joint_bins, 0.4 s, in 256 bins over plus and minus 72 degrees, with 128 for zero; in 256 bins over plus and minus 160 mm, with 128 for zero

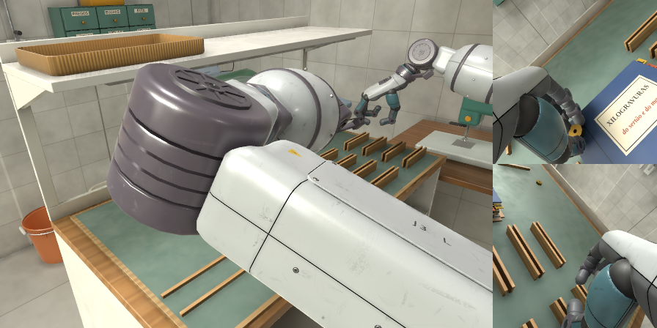R joints 129 51 -79 62 105 -70 -33, 928 -432 125, 0 0 -100, 75 66 0, 14, tips 24 34 133, 26 82 135, 9 54 93. L joints 151 29 -113 101 73 -62 74, 823 8 87, 0 1 -100, -100 9 0, 14, tips 20 -41 153, 34 -76 154, 8 -74 153. Torso joints 285. Base. Camera 236 527 519, 76 -49 -43, -55 -83 -2

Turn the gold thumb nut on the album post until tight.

128 128 128 128 128 128 128 29 128 128 128 128 128 128 128 128 128 120 136 136 121 156 149 51 1 128 128 128 128 128 128 128 128 128 128 128 128 128
